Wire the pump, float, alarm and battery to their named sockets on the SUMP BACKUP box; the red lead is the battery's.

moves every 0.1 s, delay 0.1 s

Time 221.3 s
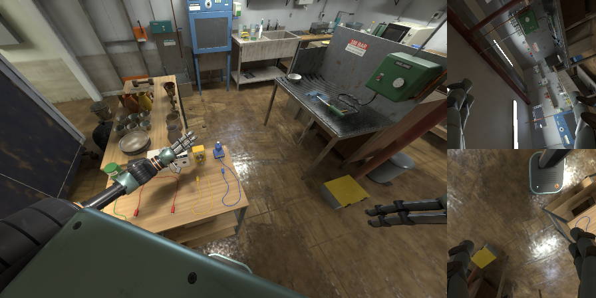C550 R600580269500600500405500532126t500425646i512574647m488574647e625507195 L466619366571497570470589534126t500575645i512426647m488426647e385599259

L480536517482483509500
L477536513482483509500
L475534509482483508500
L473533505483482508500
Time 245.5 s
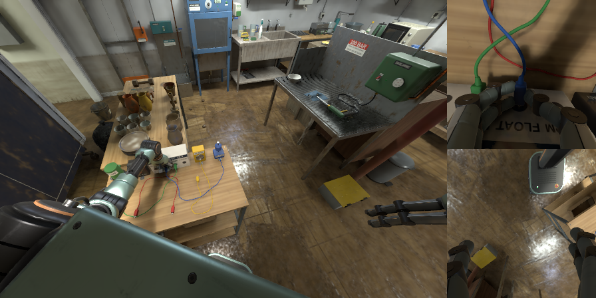C550 R600580269500600500405500532126t500425646i512574647m488574647e625507196 L414687375496599513404500470008t500511644i512485646m488485646e412612291

L494498515
L494498514t500461470i500533482m500533482
hold
hold
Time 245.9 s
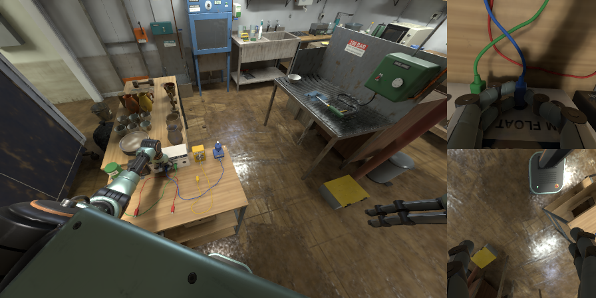C550 R600580270500600500405500532126t500425646i512574647m488574647e624507197 L414687377496599512404500472008t500511644i512485646m488485646e413612294

hold
hold
hold
L497498507
L499499501
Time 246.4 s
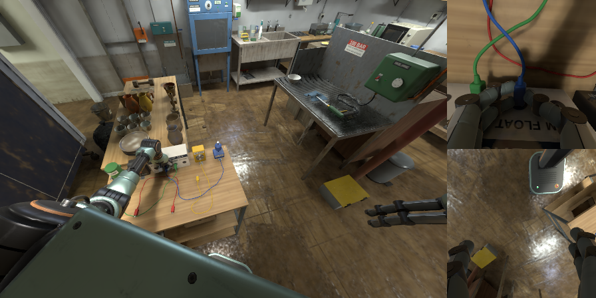C550 R600580270500600500405500532126t500425646i512574647m488574647e624507197 L414687377496599512404500472008t500510644i512485646m488485646e412612292

L500499498
L500498497
L500498497
hold
